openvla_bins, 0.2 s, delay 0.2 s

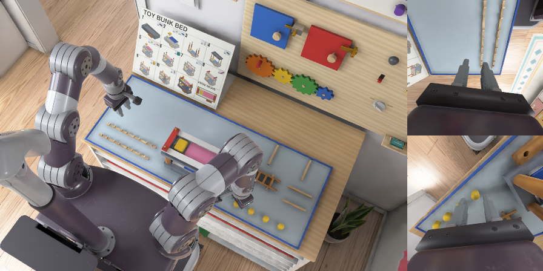R 125 240 1461, 0 44 90, -53 -76 37, 37. L -304 -99 1511, 0 43 90, -62 71 -34, 30. Base. Camera 2188, -1 -43 -90

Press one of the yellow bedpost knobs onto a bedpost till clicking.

128 128 128 128 128 128 101 128 128 128 128 128 128 80 128 128 128
